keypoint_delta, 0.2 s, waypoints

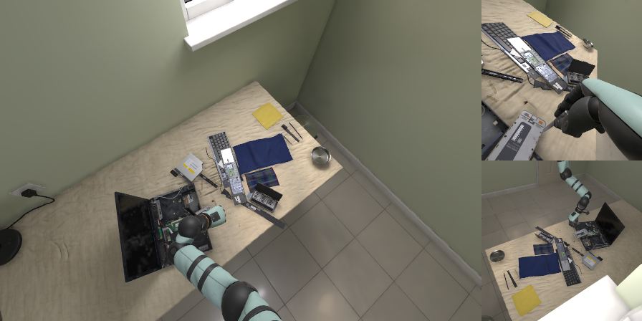R -124 898 98, -20 98 -3, 84 19 51, 0, tips 15 39 124, 21 54 126, 5 54 125, -12 43 56, -28 40 51. Base. Camera 1777, 0 93 38, 100 0 0

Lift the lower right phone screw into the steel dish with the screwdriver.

R499500500500500501500500501t502512495i499490496m500496498r500500500l500500500 B500500500
